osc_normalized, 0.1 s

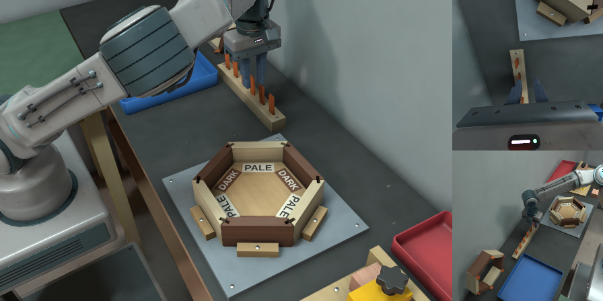R 560 -41 96, 0 -1 -100, -100 6 0, 24. Camera 117 -742 654, 34 65 -68, 86 -51 -7

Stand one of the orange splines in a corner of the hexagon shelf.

[0.032, 0.157, 0.001, 0.000, 0.000, 0.000, 0.56]
